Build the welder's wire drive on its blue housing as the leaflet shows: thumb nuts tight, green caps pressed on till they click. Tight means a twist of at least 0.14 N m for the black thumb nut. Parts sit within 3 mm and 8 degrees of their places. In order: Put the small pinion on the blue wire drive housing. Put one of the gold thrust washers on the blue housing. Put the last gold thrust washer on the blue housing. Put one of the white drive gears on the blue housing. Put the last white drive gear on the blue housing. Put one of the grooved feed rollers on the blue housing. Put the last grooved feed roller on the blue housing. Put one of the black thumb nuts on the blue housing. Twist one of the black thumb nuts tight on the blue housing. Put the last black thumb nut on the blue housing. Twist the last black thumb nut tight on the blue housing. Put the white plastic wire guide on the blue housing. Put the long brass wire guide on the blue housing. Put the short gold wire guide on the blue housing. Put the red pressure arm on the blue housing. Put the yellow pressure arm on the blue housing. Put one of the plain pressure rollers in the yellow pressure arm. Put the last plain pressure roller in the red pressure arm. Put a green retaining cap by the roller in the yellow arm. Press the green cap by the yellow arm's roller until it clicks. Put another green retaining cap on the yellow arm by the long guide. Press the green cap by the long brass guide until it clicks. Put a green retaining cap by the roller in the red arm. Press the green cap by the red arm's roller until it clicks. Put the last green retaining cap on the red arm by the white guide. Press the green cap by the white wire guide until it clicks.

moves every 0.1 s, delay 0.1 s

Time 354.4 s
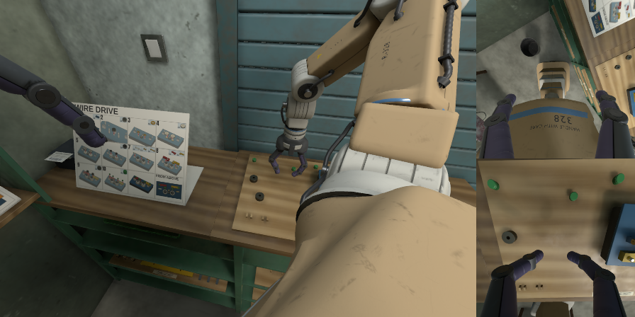C541 R540618371501600499597499475035t500473646i500525646e567503343 L456530278500600500558500581126t500575646i500426647e459480210 E446540

R450507515
R458505512501499501500
R470504508
R482503505
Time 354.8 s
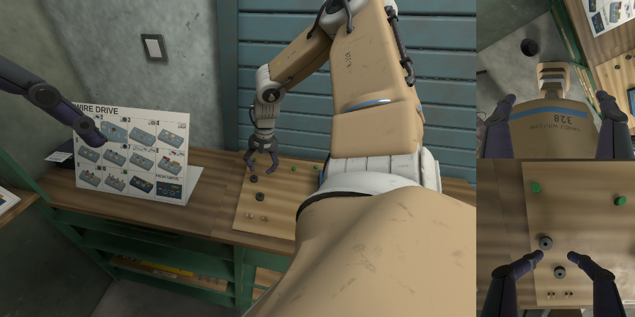C541 R521621377501600499597499476038t500472646i500527646e552509352 L456530278500600500558500581126t500575646i500426647e460480210 E446540

R491502502
hold
hold
hold
